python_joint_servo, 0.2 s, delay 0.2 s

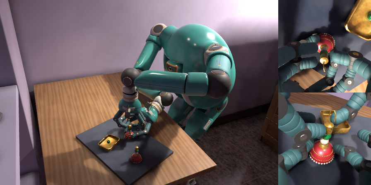R joints 83 -4 -67 79 -20 -81 154, 538 244 37, 91 24 -33, 32 -92 22, 46, tips 0 -25 146, 12 57 146, -12 19 146. L joints 105 72 -74 97 -85 86 11, 546 252 63, 0 0 -100, 79 -61 0, 18, tips 0 19 130, 12 -17 131, -12 -17 131. Torso joints 372. Base. Camera 902 923 663, -44 -75 -49, -87 49 4
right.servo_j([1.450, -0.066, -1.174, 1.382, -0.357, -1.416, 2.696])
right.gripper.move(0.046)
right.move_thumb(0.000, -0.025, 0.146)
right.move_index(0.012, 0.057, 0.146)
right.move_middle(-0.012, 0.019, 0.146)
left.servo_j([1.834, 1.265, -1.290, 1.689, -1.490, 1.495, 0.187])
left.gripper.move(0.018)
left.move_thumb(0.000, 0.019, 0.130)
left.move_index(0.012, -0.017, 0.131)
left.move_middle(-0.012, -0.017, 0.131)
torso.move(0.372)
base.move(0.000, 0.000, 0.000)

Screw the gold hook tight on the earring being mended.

right.servo_j([1.446, -0.067, -1.176, 1.376, -0.356, -1.412, 2.700])
right.gripper.move(0.031)
right.move_thumb(0.000, -0.020, 0.145)
right.move_index(0.012, 0.058, 0.146)
right.move_middle(-0.012, 0.013, 0.144)
left.servo_j([1.834, 1.281, -1.305, 1.710, -1.483, 1.478, 1.085])
left.gripper.move(0.019)
left.move_thumb(0.000, 0.018, 0.130)
left.move_middle(-0.012, -0.017, 0.130)
torso.move(0.373)
